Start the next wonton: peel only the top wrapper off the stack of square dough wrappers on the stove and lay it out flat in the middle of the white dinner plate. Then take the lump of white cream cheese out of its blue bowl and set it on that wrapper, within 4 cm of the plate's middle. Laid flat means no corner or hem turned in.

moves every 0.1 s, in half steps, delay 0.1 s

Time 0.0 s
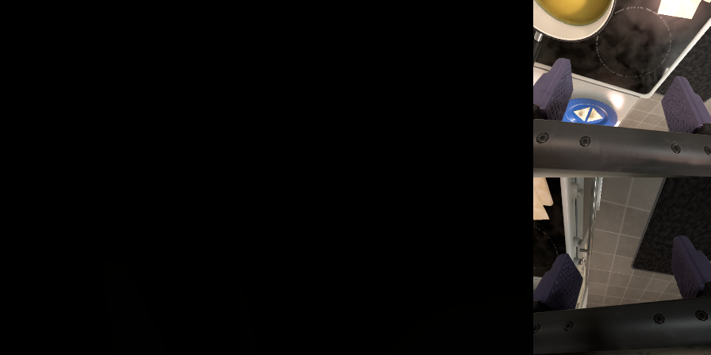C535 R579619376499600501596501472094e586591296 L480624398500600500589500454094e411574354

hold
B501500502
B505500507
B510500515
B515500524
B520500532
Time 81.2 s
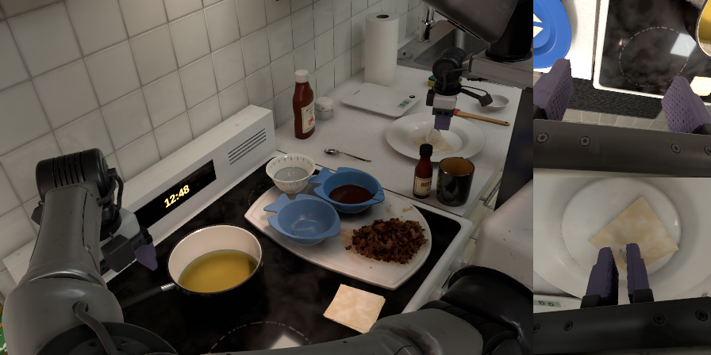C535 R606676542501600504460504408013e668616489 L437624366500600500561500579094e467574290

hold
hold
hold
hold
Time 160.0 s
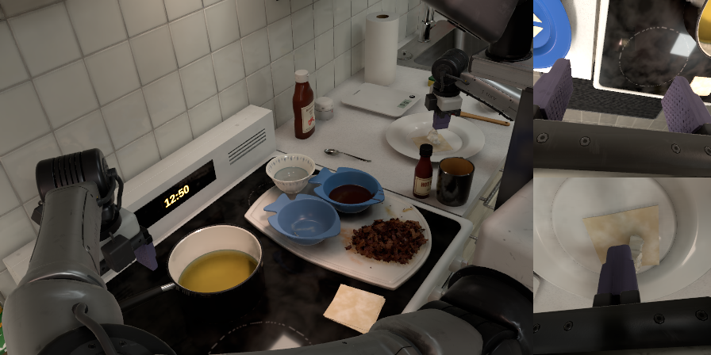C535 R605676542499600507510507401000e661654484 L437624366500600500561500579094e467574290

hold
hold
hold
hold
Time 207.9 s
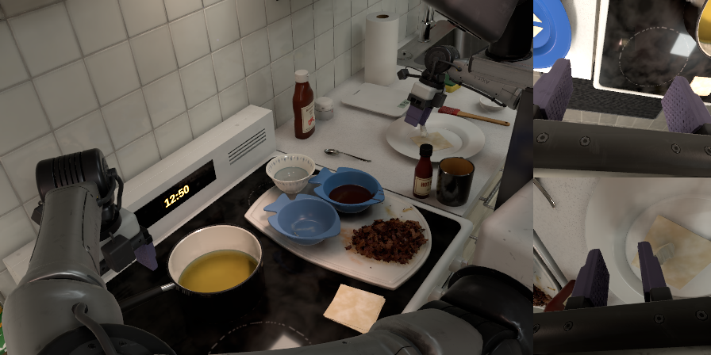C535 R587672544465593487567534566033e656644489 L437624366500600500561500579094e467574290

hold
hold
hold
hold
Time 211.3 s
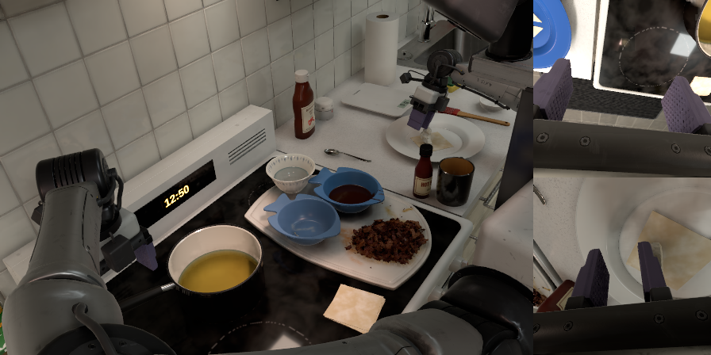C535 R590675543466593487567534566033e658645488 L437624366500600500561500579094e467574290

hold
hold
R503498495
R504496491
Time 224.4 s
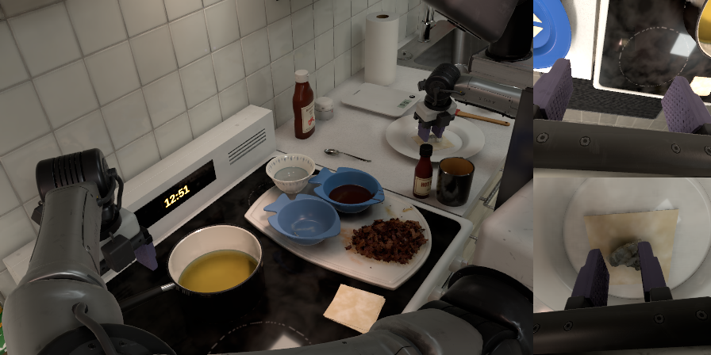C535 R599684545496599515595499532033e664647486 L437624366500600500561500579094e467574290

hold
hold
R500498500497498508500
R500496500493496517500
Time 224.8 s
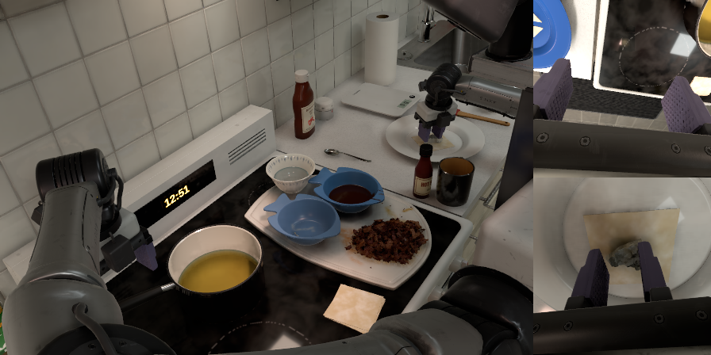C535 R599684545494599515595501532033e665647485 L437624366500600500561500579094e467574290

R502496501491496520500
R502496501493496522500
R500498500495498514500
hold
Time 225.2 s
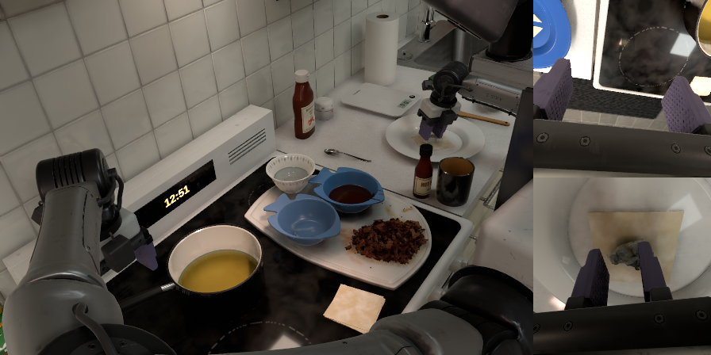C535 R599684545480597509593516534033e668647484 L437624366500600500561500579094e467574290

hold
hold
R500500500500500500485
hold
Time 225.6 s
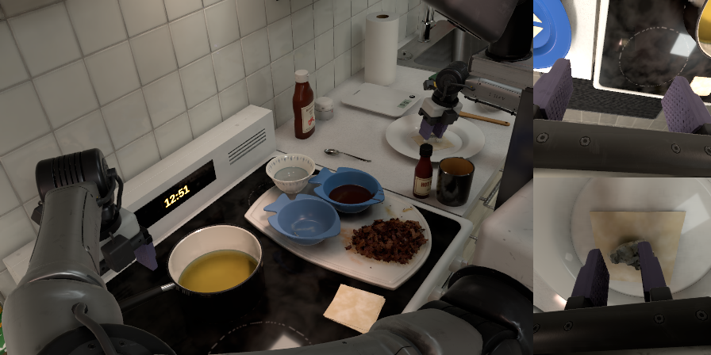C535 R599684545479597509593517534033e667647484 L437624366500600500561500579094e467574290

hold
hold
hold
hold
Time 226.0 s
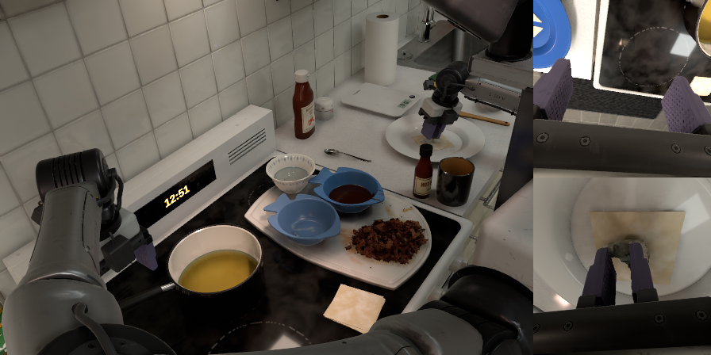C535 R599684545479597509593517534018e667647484 L437624366500600500561500579094e467574290

R502500501
R504502501
R508502503
R509502504
R508500503
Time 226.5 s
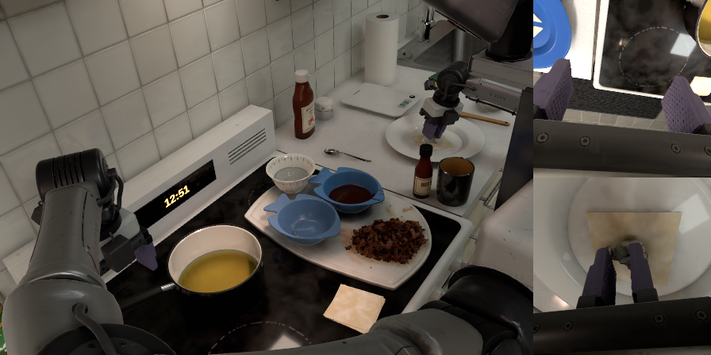C535 R601684545479597509593517534018e668646484 L437624366500600500561500579094e467574290

hold
hold
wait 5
R500502500504502491500
R498504499506502480500
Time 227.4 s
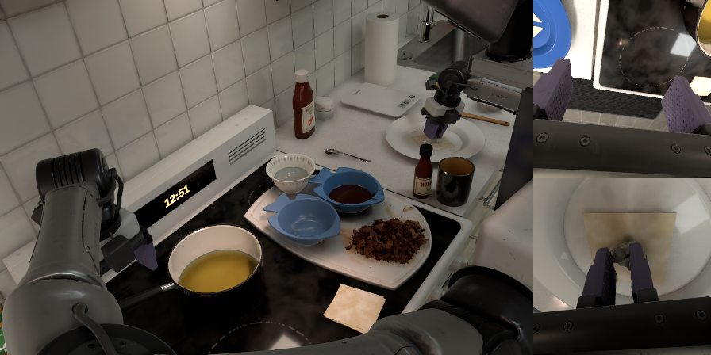C535 R601684545480597509593516534018e668646484 L437624366500600500561500579094e467574290

R497504501510504475500
R499502502509504477500
R500502500507504478500
R500502500505502482500
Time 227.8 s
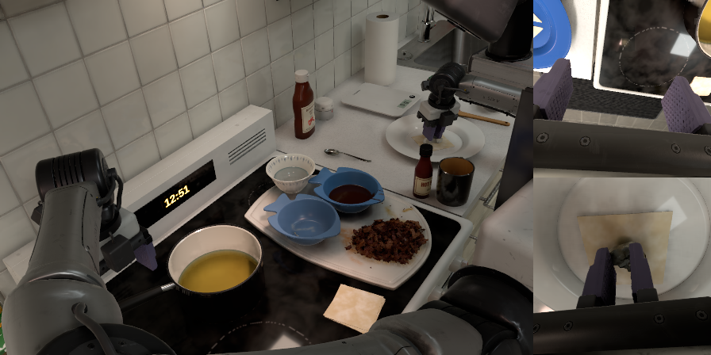C535 R601685545496599515595499532018e664646486 L437624366500600500561500579094e467574290

R500500500503502488500
hold
hold
hold
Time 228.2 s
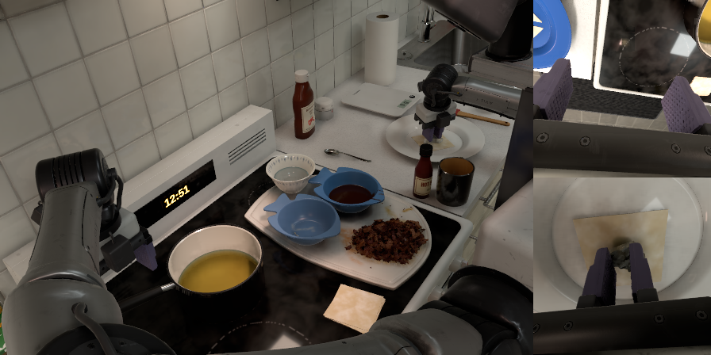C535 R601685545503598517595491530018e663646486 L437624366500600500561500579094e467574290

hold
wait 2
R500500500504502491500
R500502500508504481500
R498502499507502483500
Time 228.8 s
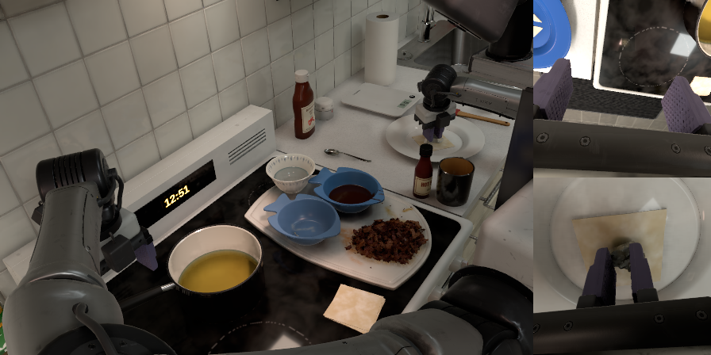C535 R601685545510598520595485529018e661646487 L437624366500600500561500579094e467574290

hold
hold
hold
hold
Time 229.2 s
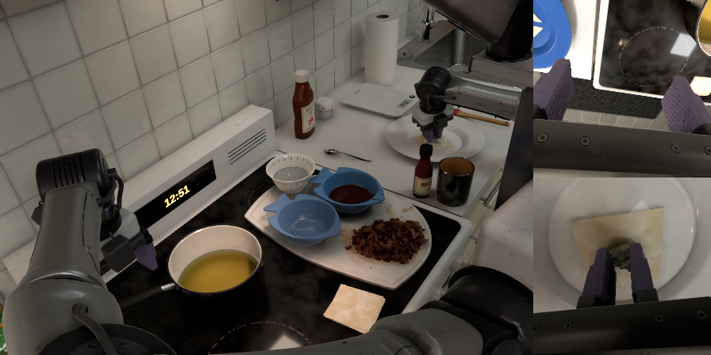C535 R601685545513597521594481529018e660646487 L437624366500600500561500579094e467574290

R500500500
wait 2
R500500500502502494500
R500500500503502488500
R498500499504502483500
R498500499505502482500
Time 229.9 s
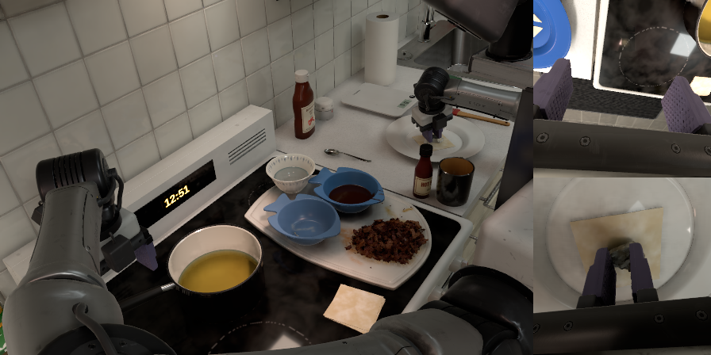C535 R601685545518596522593476527018e658646488 L437624366500600500561500579094e467574290

R498500499505502486500
R500500500
hold
hold
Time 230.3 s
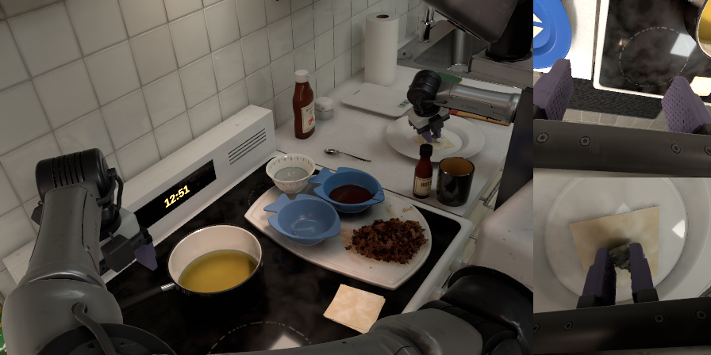C535 R601685545526593524591468526018e656647488 L437624366500600500561500579094e467574290

hold
hold
hold
R501500498502502494500
R503500499505502489500
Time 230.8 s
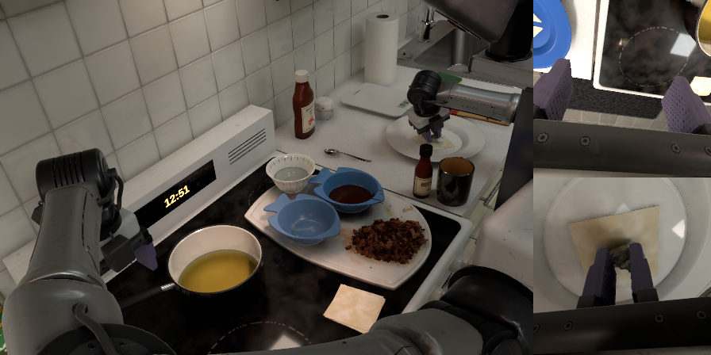C535 R601685545527593525591467525018e656647488 L437624366500600500561500579094e467574290

R500498500505502486500
R502498501505502486500
R502500501505502486500
R502500501503502488500
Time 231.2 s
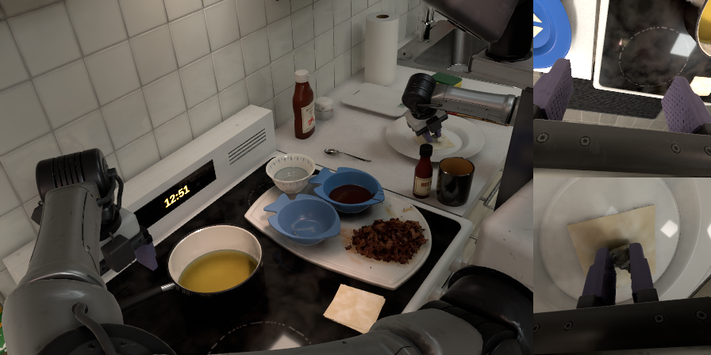C535 R601684545535590527588458523018e654647489 L437624366500600500561500579094e467574290

R500498500503502492500
hold
hold
hold
hold
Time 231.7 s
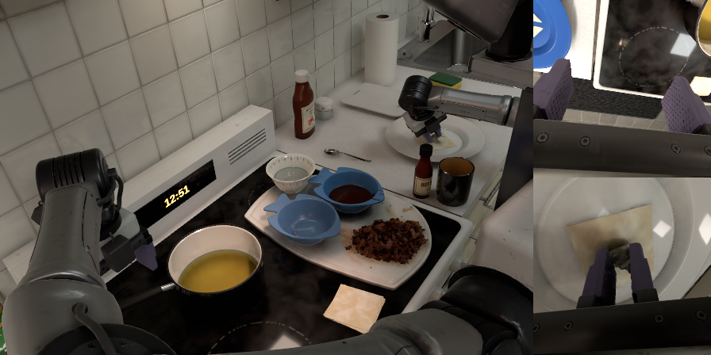C535 R601684545540587528586454521018e652647489 L437624366500600500561500579094e467574290

hold
hold
R500502500500500500509
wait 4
R500500500
hold
R500498500
hold
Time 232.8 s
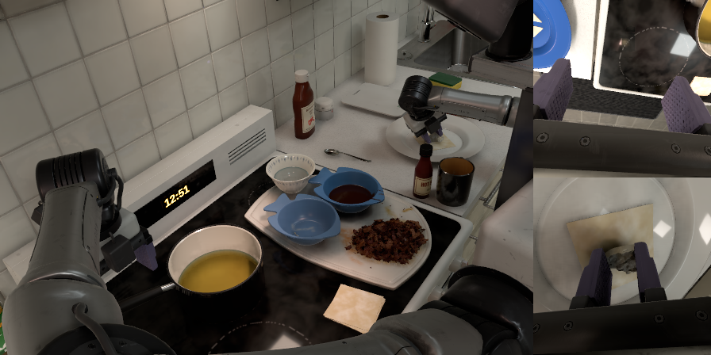C535 R601684545540587528586454521027e652647489 L437624366500600500561500579094e467574290

R502498501
hold
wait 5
R498500499500500500513
hold
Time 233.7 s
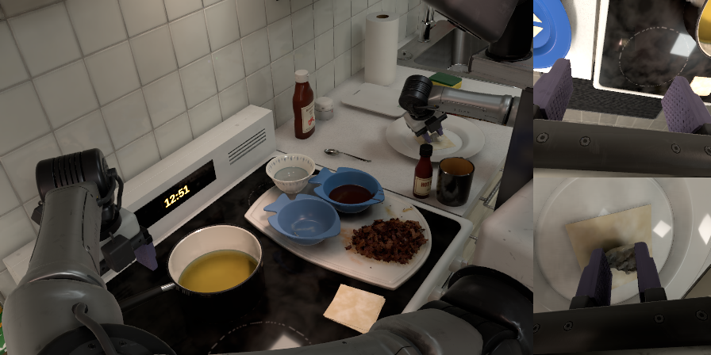C535 R601684545540587528586454521027e652647489 L437624366500600500561500579094e467574290

hold
hold
hold
hold
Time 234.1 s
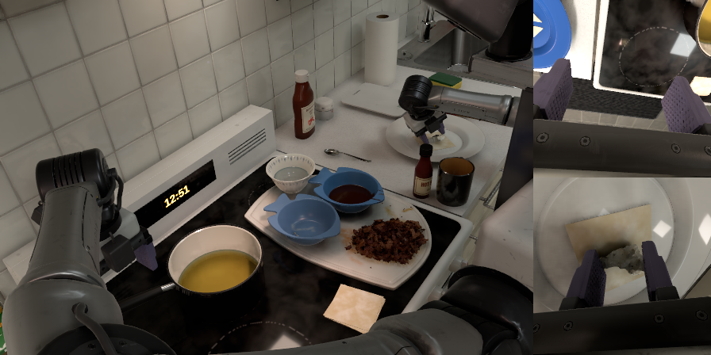C535 R601684545540587528586454521040e652647489 L437624366500600500561500579094e467574290

hold
R500498500
R500496500
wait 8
R500502500
hold
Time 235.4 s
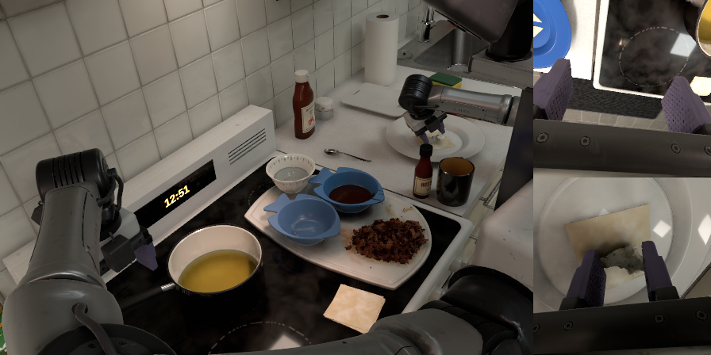C535 R601683545540587528586454521040e652646489 L437624366500600500561500579094e467574290

hold
hold
hold
hold
R500500500500500500510
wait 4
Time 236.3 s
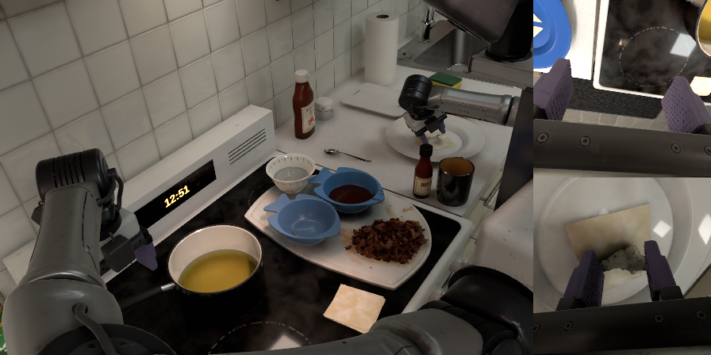C535 R601684545540587528586454521050e652646489 L437624366500600500561500579094e467574290

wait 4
R500498500
R500496500
hold
hold
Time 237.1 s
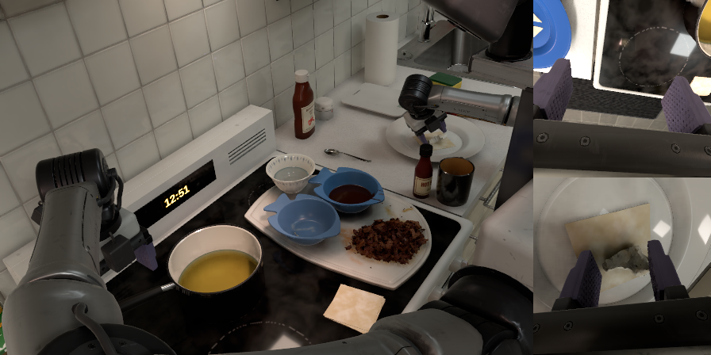C535 R601683545540587528586454521050e652646489 L437624366500600500561500579094e467574290

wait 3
R500498500495498511500
R498494499491496523500
R501492498489494531500e535488495
R499494497490494529500
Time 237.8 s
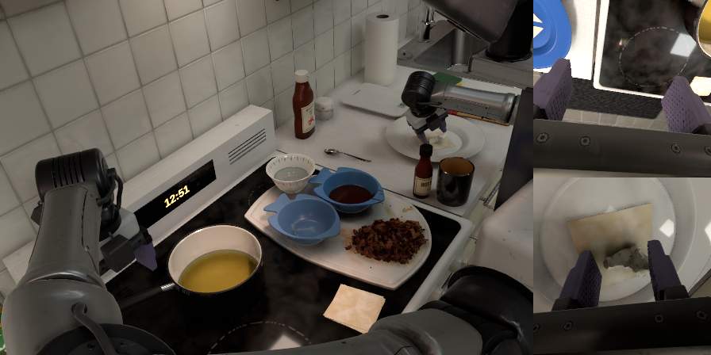C535 R601682545530592525590464524050e656645489 L437624366500600500561500579094e467574290

R498494499494496520500
hold
hold
hold
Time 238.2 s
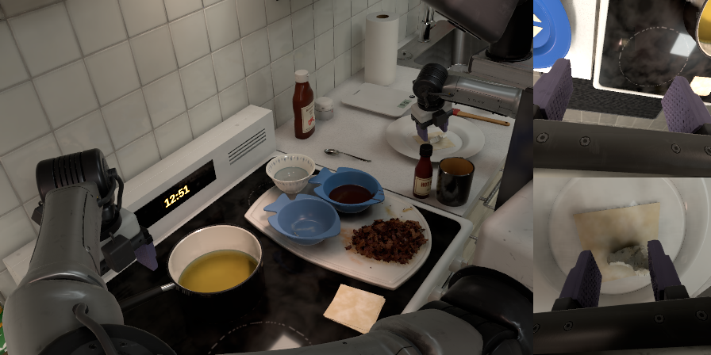C535 R601682545518596522593476528050e659644488 L437624366500600500561500579094e467574290

R504500501500500500468
R506500502
R509498504
R514498505
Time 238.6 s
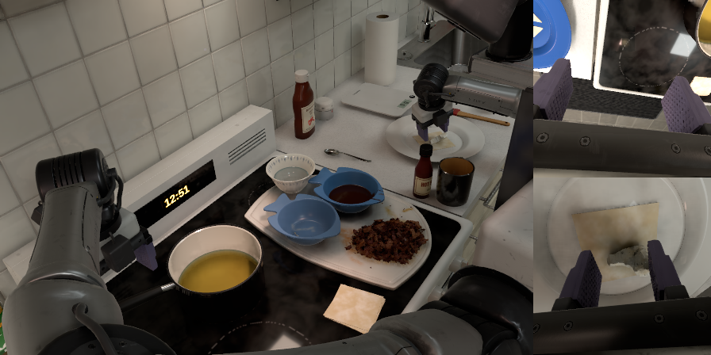C535 R602682545518596522593476528050e660644488 L437624366500600500561500579094e467574290

R517496504
R515496503
hold
hold
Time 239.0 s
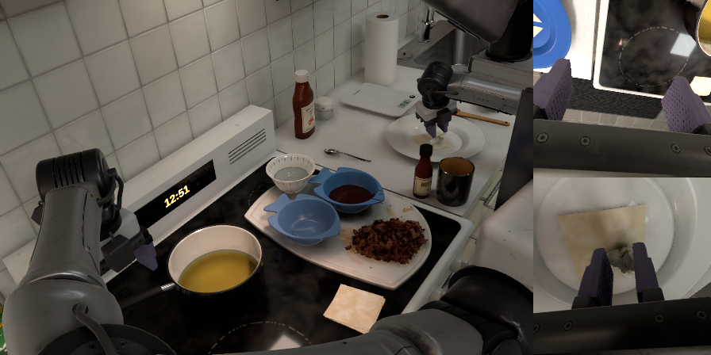C535 R605681546518596522593476528018e662643488 L437624366500600500561500579094e467574290

hold
hold
hold
R501500503503504488500
R501502503508506474500
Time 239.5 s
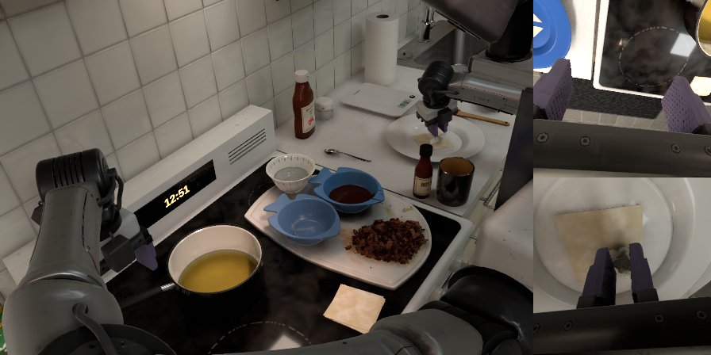C535 R605681546519596522593475528018e662643488 L437624366500600500561500579094e467574290

R499502502511506469500
R500502500511506469500
R500502500510506471500e469494510
R500502500509504472500
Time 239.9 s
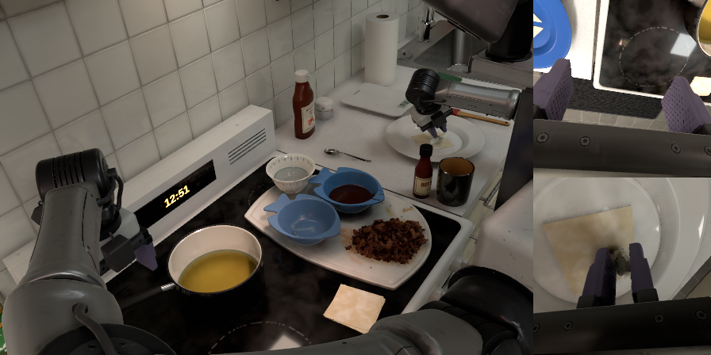C535 R605681546540587528586454521018e656644489 L437624366500600500561500579094e467574290

R500500500505502482500e484490506
hold
R502500501
hold
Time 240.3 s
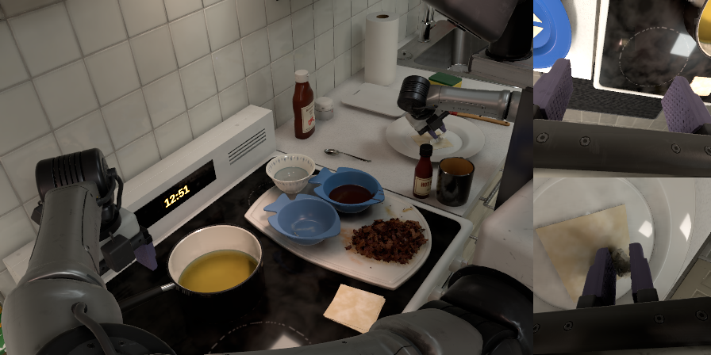C535 R605682546549582530581445518018e652642491 L437624366500600500561500579094e467574290

hold
hold
hold
R500500500505502493500
R500500500506502487500e487494505
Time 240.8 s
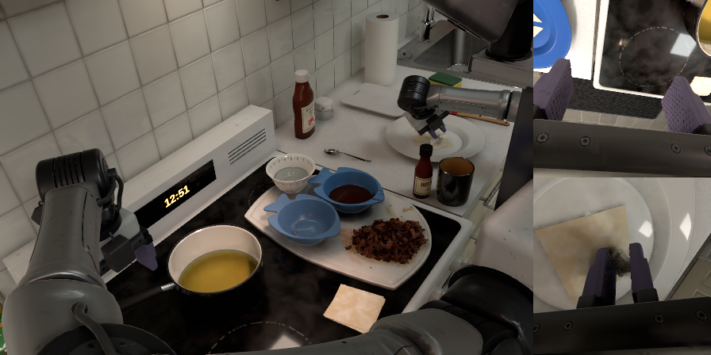C535 R605682546551581530581443517018e652643491 L437624366500600500561500579094e467574290

R498504499507502483500
R500504500507502483500e484490506
R500504500503502488500
hold
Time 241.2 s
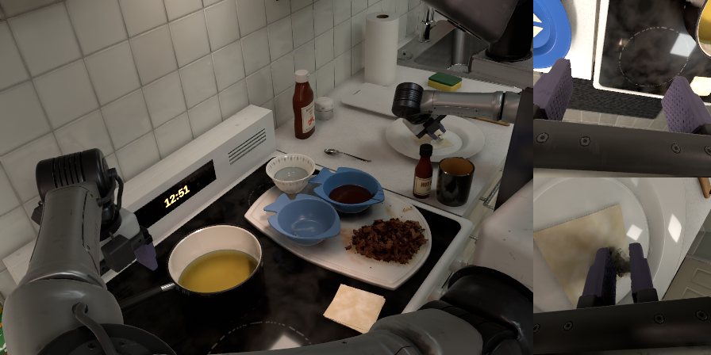C535 R605682546559574533574434513018e649641492 L437624366500600500561500579094e467574290

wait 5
R501500498500500500507
hold
hold
hold
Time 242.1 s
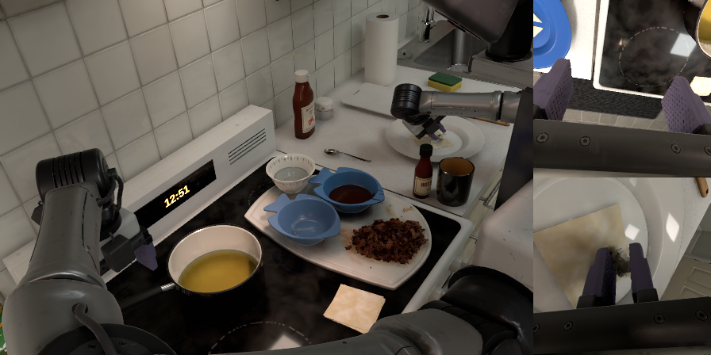C535 R605682546560573532574434514018e648641492 L437624366500600500561500579094e467574290

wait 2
R500500500
R500498500
Re501488503
R500498500
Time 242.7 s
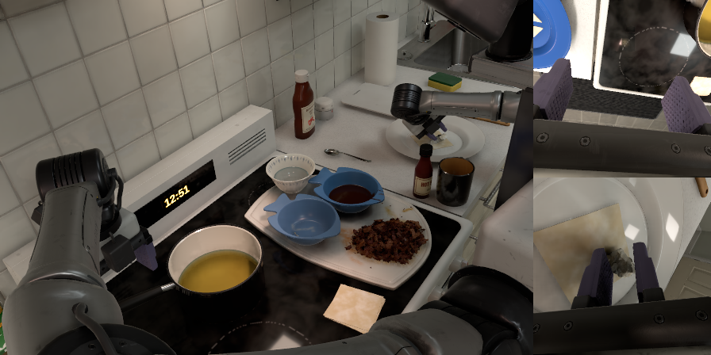C535 R605682546560573532574434514025e649640492 L437624366500600500561500579094e467574290

hold
hold
hold
hold
